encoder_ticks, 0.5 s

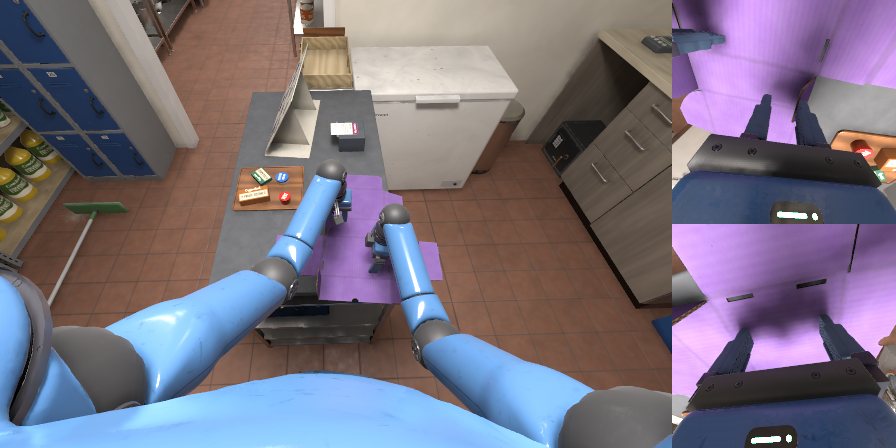R joints -14 18 76 8 -92 -78, 525 -72 16, 0 14 -99, -100 -5 0, 93. L joints -15 33 63 3 -90 18, 624 53 80, 10 -7 -99, -4 100 -8, 36. Torso joints 804. Base. Camera 92 6 837, 55 6 -83, 10 -99 0
1888,2250,2908,2138,1003,1158,93,1873,2423,2763,2078,1028,2253,36,804,0,0,2048

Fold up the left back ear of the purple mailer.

1890,2246,2891,2141,1023,1157,94,1844,2444,2605,2077,1186,2276,38,802,0,0,2049
